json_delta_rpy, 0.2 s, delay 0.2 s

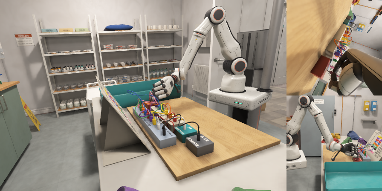R 645 -224 93, 78 -52 -34, 54 84 -5, 0, tips 26 55 155, 26 79 156, 9 64 88, -14 61 79, -31 59 72. Base. Camera 1194 536 388, -53 -80 -29, -82 57 -6

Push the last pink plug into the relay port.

{"arm": {"position": {"x": -0.1, "y": 0.5, "z": -1.3}}}
